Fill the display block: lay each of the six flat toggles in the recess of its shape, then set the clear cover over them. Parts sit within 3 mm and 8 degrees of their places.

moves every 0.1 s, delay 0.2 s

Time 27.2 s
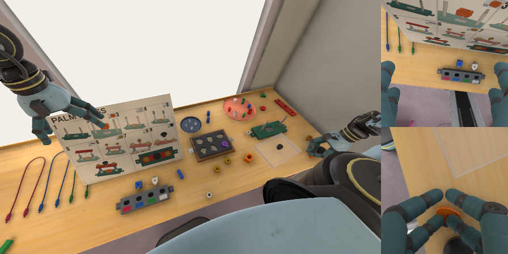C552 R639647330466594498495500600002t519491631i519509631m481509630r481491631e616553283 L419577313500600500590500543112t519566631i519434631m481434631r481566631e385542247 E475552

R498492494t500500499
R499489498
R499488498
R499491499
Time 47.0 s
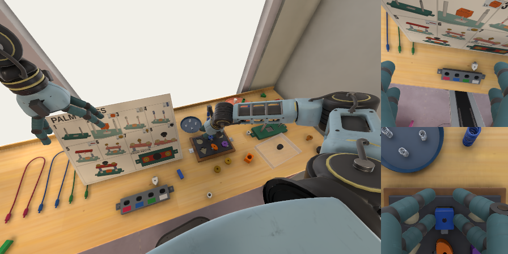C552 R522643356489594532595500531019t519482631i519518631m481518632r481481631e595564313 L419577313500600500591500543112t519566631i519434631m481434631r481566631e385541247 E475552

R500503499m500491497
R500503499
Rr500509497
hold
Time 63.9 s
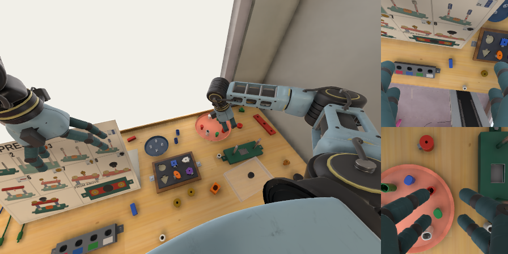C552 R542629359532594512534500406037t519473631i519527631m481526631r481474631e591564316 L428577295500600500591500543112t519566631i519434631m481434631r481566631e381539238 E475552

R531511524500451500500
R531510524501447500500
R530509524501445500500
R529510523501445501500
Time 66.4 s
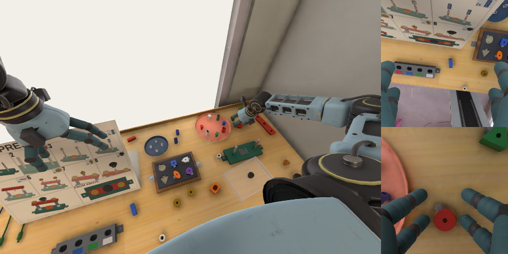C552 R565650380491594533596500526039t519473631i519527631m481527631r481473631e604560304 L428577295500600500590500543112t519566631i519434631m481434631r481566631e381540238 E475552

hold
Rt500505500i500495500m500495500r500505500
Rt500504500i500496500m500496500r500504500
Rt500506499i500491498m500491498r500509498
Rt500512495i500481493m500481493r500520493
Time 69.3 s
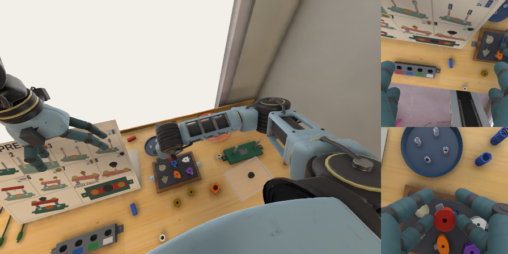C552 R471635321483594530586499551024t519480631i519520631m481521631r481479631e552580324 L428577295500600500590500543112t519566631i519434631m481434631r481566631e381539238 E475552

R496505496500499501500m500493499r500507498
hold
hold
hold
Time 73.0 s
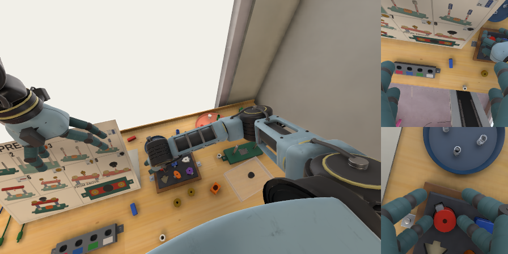C552 R466645318481594528583500556040t519472631i519528631m481524629r481476629e550583322 L428577295500600500590500543112t519566631i519434631m481434631r481566631e381539238 E475552

R501496499m500502501
R502491500r500499500
R507482501
R516476504
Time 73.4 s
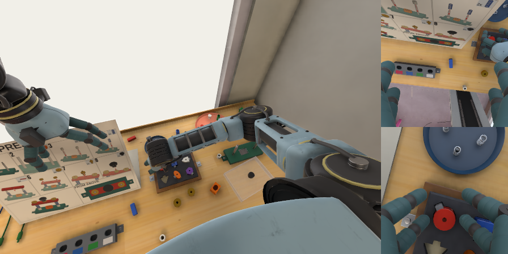C552 R466644318481594528583500556040t519472631i519528631m481527631r481472631e550583322 L428577295500600500591500543112t519566631i519434631m481434631r481566631e381539238 E475552

R533476512
R550480522
R561485532
R567489538
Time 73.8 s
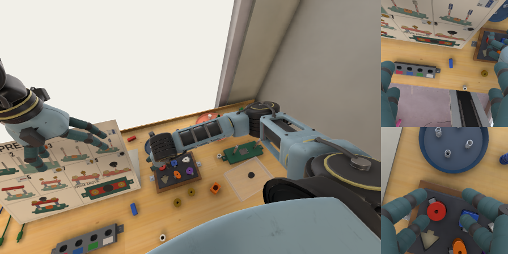C552 R473637321480594528582500557040t519472631i519528631m481527631r481472631e561578324 L428577295500600500590500543112t519566631i519434631m481434631r481566631e381539238 E475552

R567493541
R566495543
R564497545
R564497548
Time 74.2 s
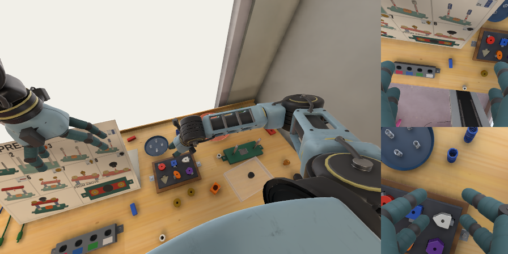C552 R498633336480594528582500557040t519472631i519528631m481527631r481472631e584569319 L428576295500600500591500543112t519566631i519434631m481434631r481566631e381539238 E475552

R563498549501501500500
R562499550502503501500
R560499551504505502500
R559500551505507503500
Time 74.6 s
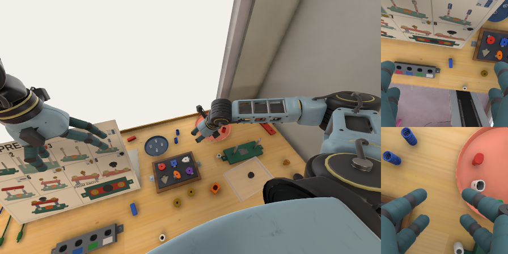C552 R520632354480594529583501556040t519472631i519528631m481527631r481472631e599561309 L428576295500600500591500543112t519566631i519434631m481434631r481566631e381539238 E475552

R558500552507508503500
R557501553507508503500
R556503554508509503500
R554504555508509503500
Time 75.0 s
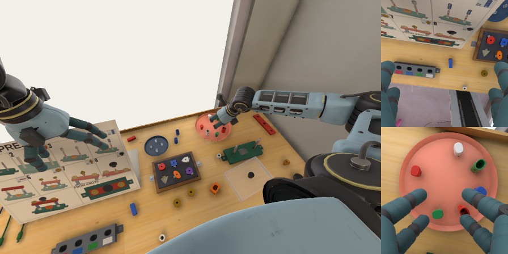C552 R538633370479591535587501550040t519472631i519528631m481527631r481472631e605557304 L428576295500600500590500543112t519566631i519434631m481434631r481566631e381539238 E475552

R553506557508509503500
R550509557507509503500e488509513
R546515556507508502500e481513520
R541520552507507501500
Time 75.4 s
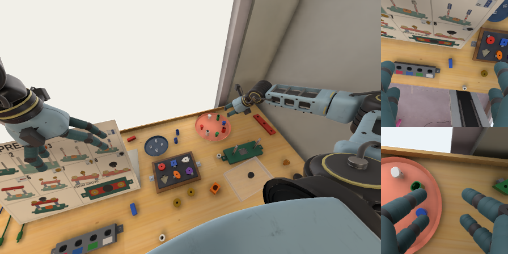C552 R557634391479587545591501540040t519472631i519528631m481527631r481472631e604558305 L428576295500600500590500543112t519566631i519434631m481434631r481566631e381539238 E475552

R532523542506505500500
R523524529504504500500
R512517515
hold
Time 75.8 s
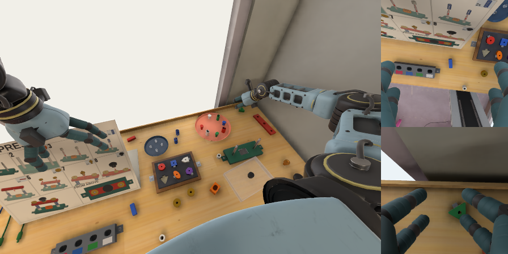C552 R571641408481583552594501533040t519472631i519528631m481527631r481472631e596564312 L428576295500600500591500543112t519566631i519434631m481434631r481566631e381539237 E475552

R500502500
hold
hold
R497505499501497500500t500501500i500499500m500499500
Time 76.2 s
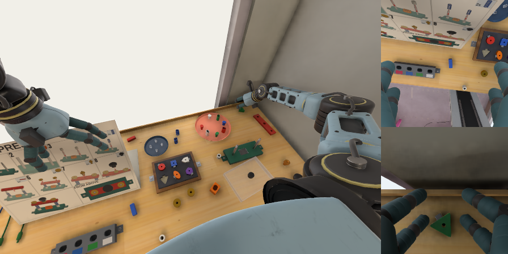C552 R574645411482583553595500532040t519472631i519528631m481527631r481472631e594566313 L428576295500600500590500543112t519566631i519434631m481434631r481566631e381539237 E475552

R497509498501495500500t500506498i500491498m500491498r500509498
R498511498t500503500i500497500m500497500r500503500
R499509498501498500500t500508498i500488497m500488497r500512497
R499505498t500499501i500500501m500501501r500499501
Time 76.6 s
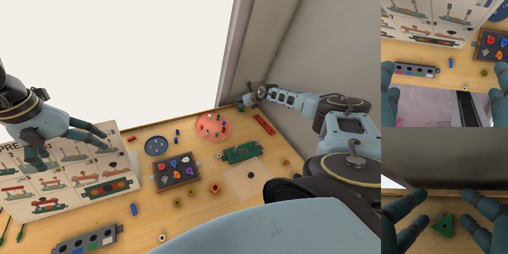C552 R573647411480582553594500535033t519475630i519524631m481524630r481476630e593568313 L428576295500600500590500543112t519566631i519434631m481434631r481566631e381539237 E475552

R500502498t500499501i500502501m500503501
Rt500497501
Rr500497501
hold
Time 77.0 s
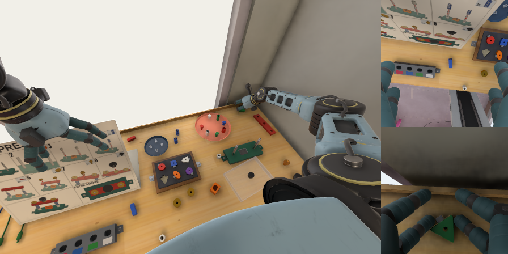C552 R573649411479582553593500536030t519476631i519522631m481523631r481477631e592569313 L428576295500600500591500543112t519566631i519434631m481434631r481566631e381539237 E475552

hold
hold
R499498498
R498497498
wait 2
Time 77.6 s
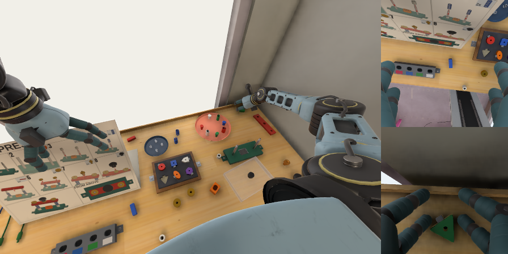C552 R573649411479582553593500536033t519475631i519524631m481525631r481476631e592569313 L428576295500600500590500543112t519566631i519434631m481434631r481566631e381539237 E475552

hold
Rt500505500i500494500m500495500r500505500
hold
Rt500505500m500495500r500505500
Rt500505500i500496500m500495500r500505500
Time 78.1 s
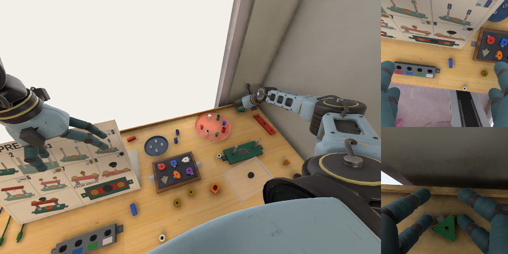C552 R573649411479582553593500536024t519480631i519520631m481521631r481479631e592569313 L428576295500600500591500543112t519566631i519434631m481434631r481566631e381539237 E475552

Rt500506498i500489497m500490497r500511497
Rt500503500i500498500m500497500r500503500
Rt500506498i500489496m500488496r500512496
R499495498t500511496i500483492m500479491r500521491
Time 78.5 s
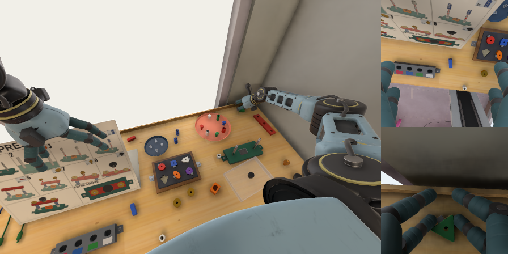C552 R573649411479582553593500536012t519485630i519513630m481518631r481482631e592569313 L428576295500600500591500543112t519566631i519434631m481434631r481566631e381539237 E475552

R499491498t500498501i500503501m500498500r500502500
R500485499t500495502r500501500
R499480499m500498500
R500479499i500506502
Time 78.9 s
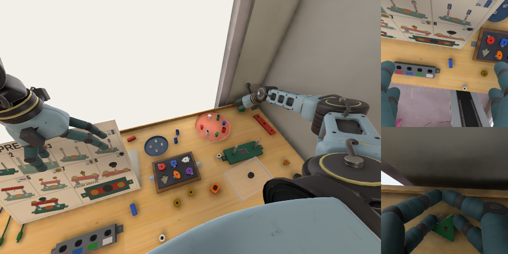C552 R573646411479582553593500536011t519485630i519512630m481519632r481482632e593567313 L428576295500600500591500543112t519566631i519434631m481434631r481566631e381539237 E475552

R499481498m500496499
R500487498r500503499
Rm500495499
Rr500504499
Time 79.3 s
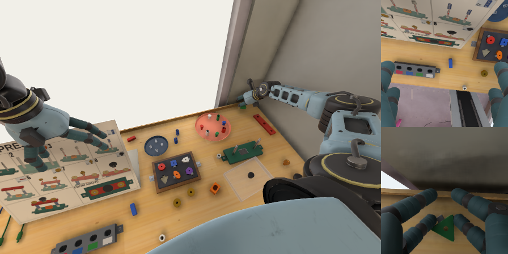C552 R573640411480582553593500536015t519484631i519516631m481518632r481482632e596564312 L428576295500600500590500543112t519566631i519434631m481434631r481566631e381539237 E475552

Rm500495499
hold
R498497497m500494498r500505498
R493491490
R487483481500501500500r500506498
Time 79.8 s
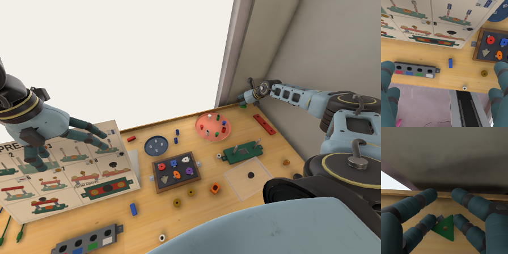C552 R573640411479582553593500536015t519484631i519516631m481518632r481482632e596564311 L428576295500600500591500543112t519566631i519434631m481434631r481566631e381539237 E475552

R478478465500503500500m500494498
R470476452500505500500
R463479441500507501500r500507498
R458484436500508501500m500493497
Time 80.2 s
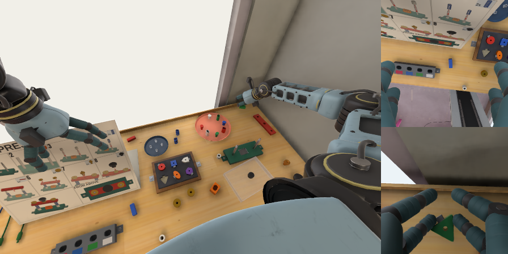C552 R567634401481582554594499533015t519484631i519516631m481517632r481482631e603558305 L428576295500600500590500543112t519566631i519434631m481434631r481566631e381539237 E475552

R454489435500509501500r500508498
R452492435500510500500
R450494437500510500500
R448495437499511500500r500508498
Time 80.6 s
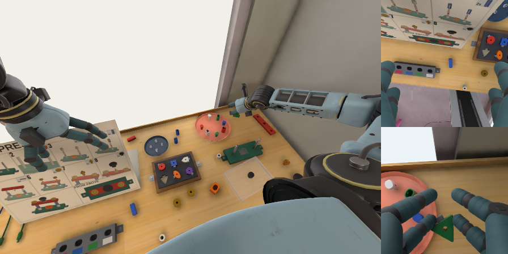C552 R550629376488582557598500521015t519484631i519516631m481517631r481482631e609553298 L428576295500600500591500543112t519566631i519434631m481434631r481566631e381539238 E475552

R446497439499511501500m500492498r500509498
R445498440500511501500
R444499441500511500500e467529534
R443499442500512500500r500509497e455535539
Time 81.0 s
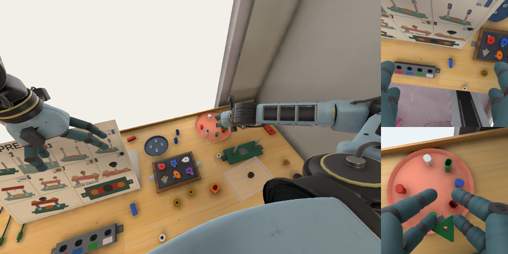C552 R531628355495582557600500508016t519484631i519516631m481518631r481483632e605558303 L428576295500600500590500543112t519566631i519434631m481434631r481566631e381539238 E475552

R442500444500512500500m500491497e442539541
R440501445500511500500m500490497e430543538
R439502446499511500500e417535536
R438503448499510500500e406522531
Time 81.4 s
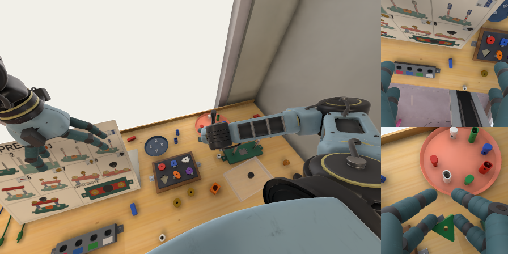C552 R511629336503582558600501494016t519484631i519516631m481518631r481483632e587571316 L428577295500600500591500543112t519566631i519434631m481434631r481566631e381539238 E475552

R437505451500510499500m500489497r500509496e398507525
R437508453500509499500e396497515
R438511456500508500500e400490503
R442515460500507500500m500489496e409485493
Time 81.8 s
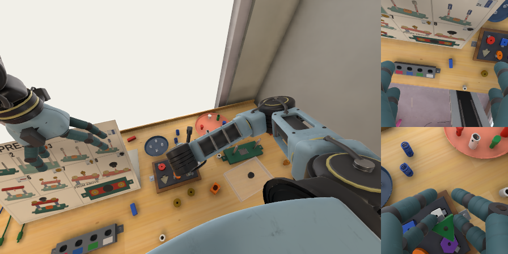C552 R490631319511582557598500482016t519484631i519516631m481517632r481483631e553576326 L428577295500600500591500543112t519566631i519434631m481434631r481566631e381539238 E475552

R453518467500505501500r500510496e427484488
R466519475m500489496e447486487
R481513485m500489496e471492491
Rr500511497e488495496
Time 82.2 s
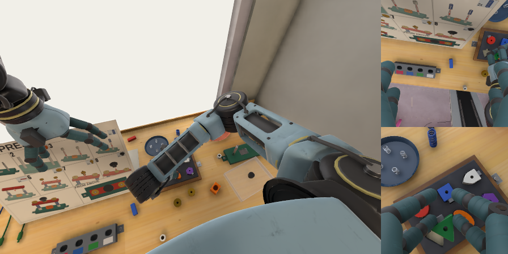C552 R475637309515581557597499476016t519484631i519516631m481517631r481483631e526572322 L428577295500600500590500543112t519566631i519434631m481434631r481566631e382539238 E475552

Rm500488496
hold
Rr500512496
Rr500512496
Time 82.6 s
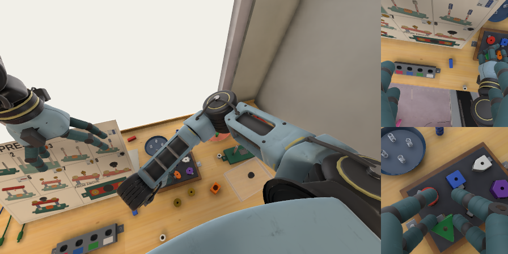C552 R473639307514582556597500476016t519484631i519516631m481517631r481482631e522570321 L428577295500600500591500543112t519566631i519434631m481434631r481566631e381540238 E475552

hold
R502500500m500488495
R502501500r500513496
hold
R502500500
Rm500487495
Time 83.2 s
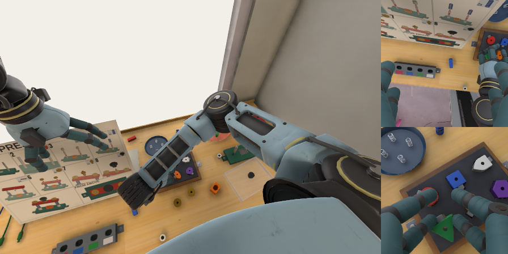C552 R473639307514582556597500476016t519484631i519516631m481517631r481482631e522571321 L428577295500600500591500543112t519566631i519434631m481434631r481566631e381540238 E475552

Rr500513495
Rr500514495
R501502499
R501506499e498498500
R501509499500499500500e495496499
R501509500e496495500
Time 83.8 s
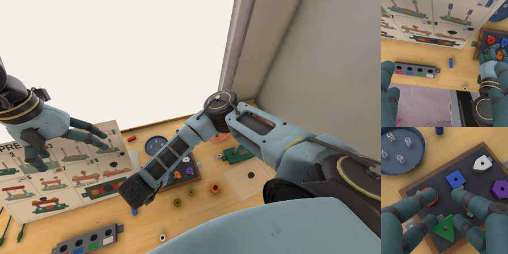C552 R473640307514582556597500476016t519484631i519516631m481517631r481483631e522571321 L428577295500600500590500543112t519566631i519434631m481434631r481566631e381540238 E475552

R501507500e497496500
R501505499m500486495r500515495e498498500
R501504499
R501503499
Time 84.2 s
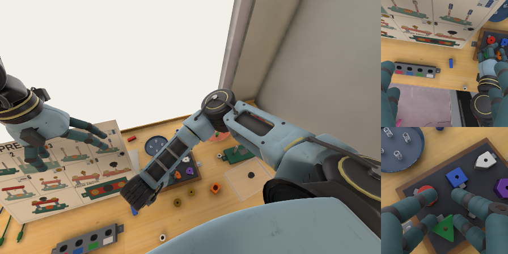C552 R473643307513582556597500477016t519484631i519516631m481517631r481483631e521569321 L428577295500600500590500543112t519566631i519434631m481434631r481566631e381539238 E475552

R501503500r500515494
R501503500
hold
R501502499m500485495
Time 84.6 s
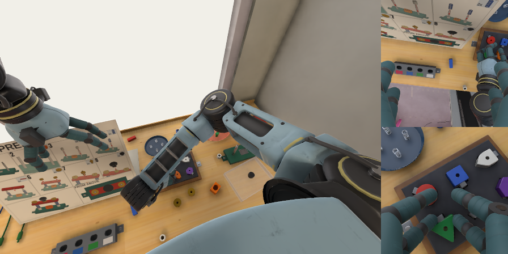C552 R473644307513582556597500477016t519484631i519516631m481517631r481483631e520569321 L428577295500600500591500543112t519566631i519434631m481434631r481566631e381539238 E475552

hold
hold
R501500500m500484494
hold
